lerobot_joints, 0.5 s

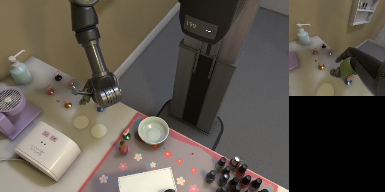R joints 99 39 35 99 81 86 45, 380 -305 72, 34 -48 -81, -87 -49 -7, 18, tips 16 27 113, 18 72 113, 7 50 71, -12 46 63, -26 44 58. Torso joints 822. Camera 754 191 876, -50 -31 -81, -52 85 0
{"j1.pos": 99.3, "j2.pos": 38.6, "j3.pos": 34.6, "j4.pos": 99.1, "j5.pos": 81.1, "j6.pos": 85.6, "j7.pos": 45.2, "grip.pos": 22, "thumb_x.pos": 16.4, "thumb_y.pos": 26.6, "thumb_z.pos": 113.0, "index_x.pos": 18.0, "index_y.pos": 71.9, "index_z.pos": 113.2, "middle_x.pos": 6.6, "middle_y.pos": 49.7, "middle_z.pos": 70.6, "ring_x.pos": -11.9, "ring_y.pos": 46.3, "ring_z.pos": 63.5, "little_x.pos": -26.2, "little_y.pos": 44.0, "little_z.pos": 57.7, "t1.pos": 821.7}

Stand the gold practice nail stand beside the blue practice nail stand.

{"j1.pos": 94.3, "j2.pos": 36.4, "j3.pos": 38.1, "j4.pos": 82.4, "j5.pos": 90.6, "j6.pos": 88.6, "j7.pos": 49.0, "grip.pos": 22, "thumb_x.pos": 16.4, "thumb_y.pos": 26.4, "thumb_z.pos": 113.1, "index_x.pos": 17.6, "index_y.pos": 74.1, "index_z.pos": 113.2, "middle_x.pos": 6.6, "middle_y.pos": 49.7, "middle_z.pos": 70.7, "ring_x.pos": -11.9, "ring_y.pos": 46.3, "ring_z.pos": 63.6, "little_x.pos": -26.1, "little_y.pos": 43.9, "little_z.pos": 57.4, "t1.pos": 821.7}
